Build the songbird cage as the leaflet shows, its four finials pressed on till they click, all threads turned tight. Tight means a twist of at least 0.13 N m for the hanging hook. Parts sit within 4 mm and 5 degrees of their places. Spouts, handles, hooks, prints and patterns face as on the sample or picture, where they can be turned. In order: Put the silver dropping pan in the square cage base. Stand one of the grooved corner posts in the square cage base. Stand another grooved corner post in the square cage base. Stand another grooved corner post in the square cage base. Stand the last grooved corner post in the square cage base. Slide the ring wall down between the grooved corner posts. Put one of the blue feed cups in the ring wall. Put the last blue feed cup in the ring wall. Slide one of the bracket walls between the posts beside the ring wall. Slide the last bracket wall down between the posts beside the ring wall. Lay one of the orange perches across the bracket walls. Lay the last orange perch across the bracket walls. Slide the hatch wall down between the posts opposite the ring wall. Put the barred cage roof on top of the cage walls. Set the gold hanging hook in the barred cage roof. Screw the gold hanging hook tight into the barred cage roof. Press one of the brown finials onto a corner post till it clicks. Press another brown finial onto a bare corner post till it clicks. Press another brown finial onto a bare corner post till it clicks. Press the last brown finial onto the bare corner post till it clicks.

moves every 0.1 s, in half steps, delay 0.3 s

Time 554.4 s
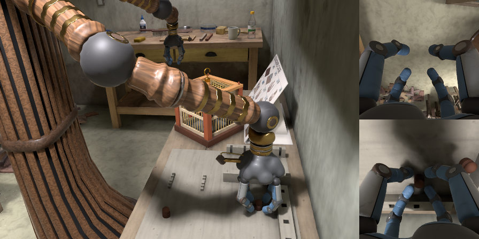C527 R549663429500600500583500556038t500472679i528500679m500530679r471500679e461542401 L482645767499600500562500421060t500540679i540500679m500460678r460500678e473548667

Rt500505500i495500500m500496500r505500500
Rt500505500i495500500m500496500r505500500
R498498498t500505500i495500500m500495500r505500500
Rt500505500i494500500m500495500r506500500
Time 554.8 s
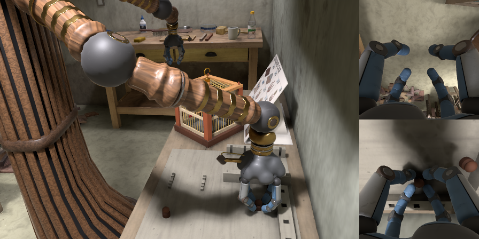C527 R548663429500600500583500556026t500479679i522500679m500525679r477500679e461542401 L482645767499600500562500421060t500540679i540500679m500460678r460500678e473548667

R496486501t500505500i494500500m500495500r506500500
R495466505t500501499i497500498m500498499r503500498
R496452523500504500500t500512492i480500488m500482489r519499488e505474493
R498446553500508500500t500523483i465500474m500466476r535499474e516470501
